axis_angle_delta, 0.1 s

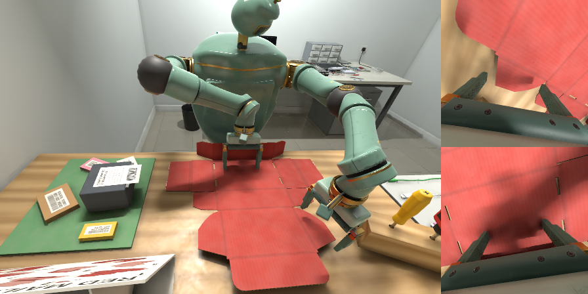R 410 -12 17, 24 0 -97, 0 -100 0, 110. L 678 145 49, -8 -1 -100, -95 -31 8, 110. Base. Camera 946 -166 498, -80 11 -59, 10 99 5

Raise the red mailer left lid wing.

right position: 0.1 0.0 -1.0; rotation: 0.00 0.54 -0.84 0.5
left position: -0.6 0.0 -2.4; rotation: 0.01 0.41 0.91 0.1
base: 0.0 0.0 0.0
